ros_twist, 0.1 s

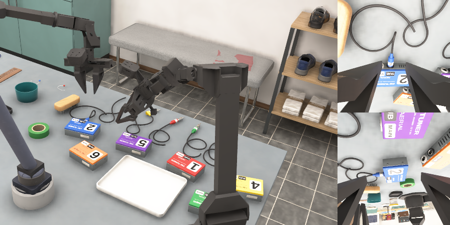R 322 -53 96, -20 63 -75, -97 -24 6, 66. L 376 106 99, -23 -19 -95, 27 -95 13, 29. Camera -539 -584 748, 77 34 -53, 45 -89 9

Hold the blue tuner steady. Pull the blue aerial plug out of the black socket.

right_twist: {linear: {x: -0.022, y: 0.089, z: -0.069}, angular: {x: 0.15, y: -0.10, z: 0.13}}
right_gripper: {position: 0.066}
left_twist: {linear: {x: -0.013, y: -0.019, z: -0.055}, angular: {x: -0.11, y: -0.04, z: -0.31}}
left_gripper: {position: 0.029}
